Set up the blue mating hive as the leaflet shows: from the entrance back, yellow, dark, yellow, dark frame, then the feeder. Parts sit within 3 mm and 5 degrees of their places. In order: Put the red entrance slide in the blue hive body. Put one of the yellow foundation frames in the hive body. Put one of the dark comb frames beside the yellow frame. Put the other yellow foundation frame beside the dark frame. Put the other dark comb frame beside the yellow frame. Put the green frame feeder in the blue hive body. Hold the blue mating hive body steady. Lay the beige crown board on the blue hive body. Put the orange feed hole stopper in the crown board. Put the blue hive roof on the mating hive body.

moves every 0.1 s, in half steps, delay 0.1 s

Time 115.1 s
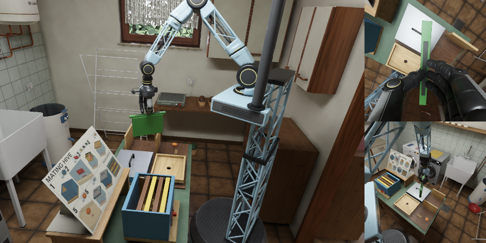C527 R452654586500600500458500591000t500489676i530511678m500511678r470511678e519493603

R528498389500472500500e495492450
R526498389500472500500
R522498388498472500500
R520498388498472500500
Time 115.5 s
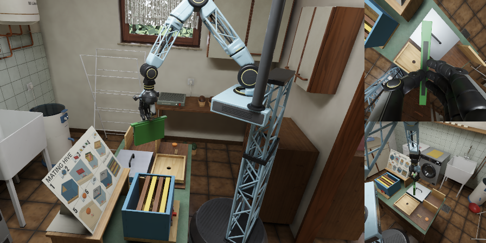C527 R457653563499600500441499580000t500489676i530511678m500511678r470511678e518491592

R516498389500472500500
R512496388500472500500
R508498387498472500500e482512453
R506498389498472500500e479516456
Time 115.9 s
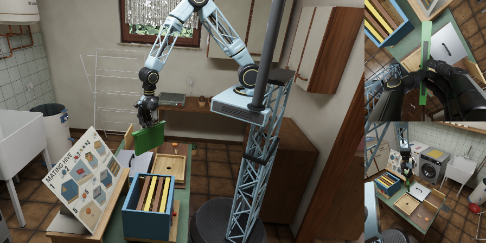C527 R460653540500600500426500567000t500489676i530511678m500511678r470511678e516491581

R502498390500472500500e478520452
R498498385500470500500e478522450
R495500384498470500500e476528450
R492500388498472502500e476530450
